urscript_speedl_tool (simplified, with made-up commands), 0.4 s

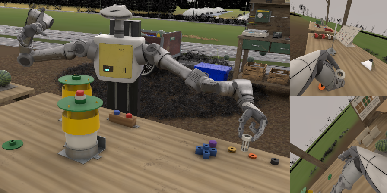R -590 216 1531, 47 25 -85, -88 21 -43, 104, tips 9 -10 133, 25 112 135, 7 113 135, -11 113 131. L 404 466 947, -46 68 -57, -78 0 63, 16, tips 15 -28 134, 16 -72 135, 7 -49 68, -11 -46 60. Base. Camera 1348, 2 33 94, 100 -5 0

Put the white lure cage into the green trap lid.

right: speedl(in_tool([0.000, 0.000, 0.000, 0.00, 0.00, 0.00]), a=5)
right: rq_move(0)
right: set_thumb([0.000, 0.000, 0.000])
right: set_index([0.000, 0.000, 0.000])
right: set_middle([0.000, 0.000, 0.000])
right: set_ring([0.000, 0.000, 0.000])
left: speedl(in_tool([0.100, 0.145, -0.041, -0.14, 0.00, 0.13]), a=5)
left: rq_move(253)
left: set_thumb([0.000, 0.000, 0.000])
left: set_index([0.000, 0.000, 0.000])
left: set_middle([0.000, 0.000, 0.000])
left: set_ring([0.000, 0.000, 0.000])
set_base([0.000, 0.000, 0.000])
